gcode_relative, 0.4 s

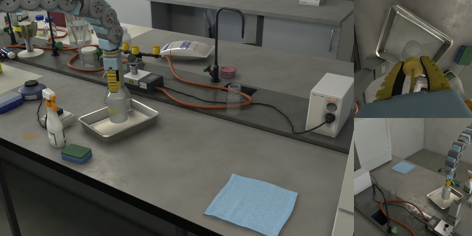R 751 177 1068, -1 0 -100, -77 -64 1, 37. Base. Camera -117 -1034 1727, 62 62 -48, 70 -71 -3

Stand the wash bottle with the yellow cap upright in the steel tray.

G91 G1 X-0.7 Y0.3 Z-22.0 A0.0 B0.0 C0.0 S26.9
